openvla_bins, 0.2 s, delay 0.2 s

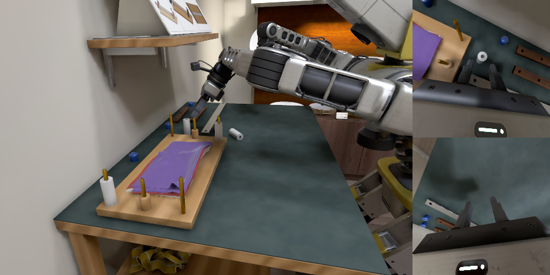R 226 -212 1038, -3 94 34, 67 27 -69, 42. L -38 -87 869, -54 77 34, 3 -39 92, 36. Base. Camera 342, -3 -92 -39

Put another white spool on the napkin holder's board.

128 128 128 128 128 128 97 126 131 129 128 128 128 84 128 128 128
